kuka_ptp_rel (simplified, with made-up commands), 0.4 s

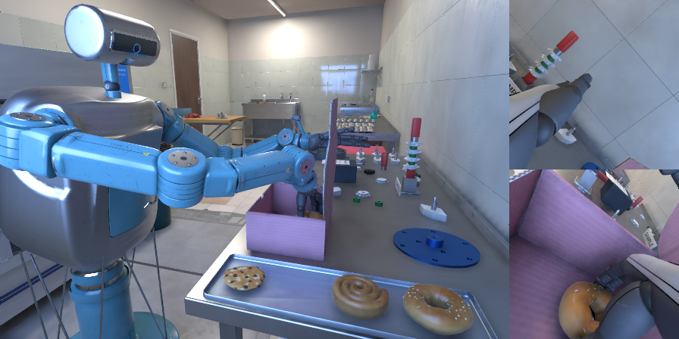R joints 90 -4 -75 47 79 -55 -19, 644 102 19, 0 0 -100, 44 90 0, 71, tips 15 4 124, 21 89 125, 4 91 125. L joints 53 36 -15 84 71 -29 67, 744 275 215, 51 -86 2, -86 -50 7, 30, tips 56 -104 74, 27 -144 97, 4 -153 102. Torso joints 158. Base. Camera 667 -702 380, -21 94 -26, 98 21 -2

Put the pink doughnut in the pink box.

R: PTP_REL {A1 3.43, A2 1.00, A3 -4.64, A4 1.44, A5 4.91, A6 0.99, A7 1.70}
R: GRIP(76.9)
R: SET_thumb({thumb_x 0.7, thumb_y -4.6, thumb_z -0.1})
R: SET_index({index_x -0.4, index_y 5.3, index_z -0.2})
R: SET_middle({middle_x 0.0, middle_y 4.7, middle_z -0.5})
L: PTP_REL {A1 -0.01, A2 0.03, A3 0.03, A4 0.09, A5 -0.07, A6 -0.03, A7 0.10}
L: GRIP(30.0)
